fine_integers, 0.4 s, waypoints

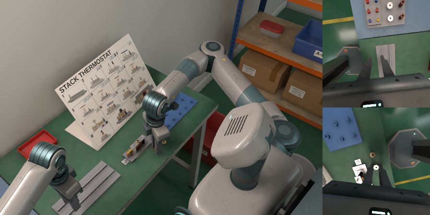R 437 -52 20, 0 0 -100, -96 28 1, 19. L 424 326 117, -1 0 -100, 99 15 -1, 33. Base. Camera -79 407 1026, 49 -46 -74, -69 -72 -1
43728,-5232,1976,18791,-25170,-98,1885,42355,32552,11705,-20396,-23835,88,3282,0,0,0

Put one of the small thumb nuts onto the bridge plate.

44587,-4112,7848,18675,-25246,-102,1036,42345,32559,11709,-20395,-23834,80,3282,2,-4,3
